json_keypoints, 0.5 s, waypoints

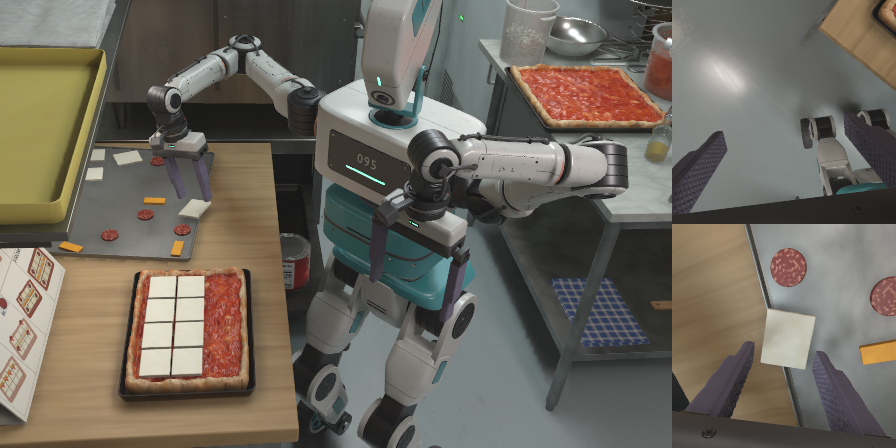R 216 -451 52, -14 17 -98, 28 -94 -20, 64. L 406 287 303, 0 0 -100, 0 -100 0, 128. Base. Camera 1241 739 1114, -65 -48 -59, -63 77 7
{"right": {"points": [232.3, -471.3, 169.4, 203.9, -411.2, 61.0, 227.7, -490.2, 43.7]}, "left": {"points": [406.3, 286.8, 423.3, 406.6, 212.8, 303.3, 406.4, 360.8, 303.3]}, "base": [0.0, 0.0, 0.000]}

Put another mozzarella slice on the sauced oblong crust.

{"right": {"points": [229.6, -468.0, 150.5, 201.2, -408.2, 41.9, 225.0, -487.2, 24.9]}}
